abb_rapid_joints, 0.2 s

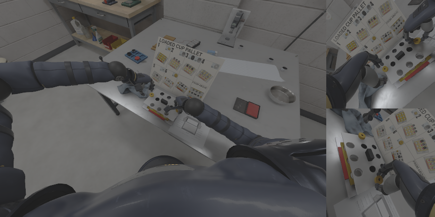R joints 11 36 -38 132 7 -90 53, 420 -164 800, 1 1 -100, 100 -6 0, 22, tips 14 28 124, 24 65 125, 6 66 124, -10 42 56, -22 41 51. L joints 94 29 -110 101 74 -36 26, 525 -1 879, 0 0 -100, -56 83 0, 37, tips 15 -21 124, 24 -73 126, 6 -73 125, -10 -40 66, -21 -39 60. Torso joints 661. Base. Camera 116 -13 1356, 51 -10 -86, -19 -98 0
T_ROB_R: MoveAbsJ [10.8,36.0,-38.2,131.6,6.9,-89.8,53.2], vmax, fine, tool0;
T_ROB_R: g_MoveTo 22.4;
T_ROB_R: Set_thumb [14.4,28.2,123.9];
T_ROB_R: Set_index [24.3,65.4,124.8];
T_ROB_R: Set_middle [6.0,65.8,124.3];
T_ROB_R: Set_ring [-9.7,41.8,56.4];
T_ROB_R: Set_little [-21.8,41.2,50.9];
T_ROB_L: MoveAbsJ [93.9,28.8,-110.4,101.0,73.7,-36.0,25.5], vmax, fine, tool0;
T_ROB_L: g_MoveTo 37.0;
T_ROB_L: Set_thumb [15.4,-21.1,124.1];
T_ROB_L: Set_index [23.7,-73.0,125.5];
T_ROB_L: Set_middle [6.3,-73.1,124.9];
T_ROB_L: Set_ring [-10.0,-39.8,65.9];
T_ROB_L: Set_little [-21.5,-38.8,60.0];
Set_torso [660.7];
Set_base [0.0,0.0,0.0];

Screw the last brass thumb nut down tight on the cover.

T_ROB_R: MoveAbsJ [11.1,29.3,-39.2,130.2,-2.6,-100.4,61.1], vmax, fine, tool0;
T_ROB_R: g_MoveTo 7.4;
T_ROB_R: Set_thumb [15.9,37.1,121.9];
T_ROB_R: Set_index [23.3,61.9,124.3];
T_ROB_R: Set_middle [6.0,62.7,123.8];
T_ROB_R: Set_ring [-9.8,41.9,56.3];
T_ROB_R: Set_little [-21.4,41.1,50.9];
T_ROB_L: MoveAbsJ [93.8,28.7,-110.4,101.0,73.6,-36.0,25.6], vmax, fine, tool0;
T_ROB_L: g_MoveTo 36.8;
T_ROB_L: Set_thumb [15.2,-21.2,124.2];
T_ROB_L: Set_index [23.7,-73.4,125.5];
T_ROB_L: Set_middle [5.6,-73.2,124.8];
T_ROB_L: Set_ring [-10.0,-39.5,65.4];
T_ROB_L: Set_little [-21.3,-38.7,60.0];
Set_base [0.3,0.0,0.0];
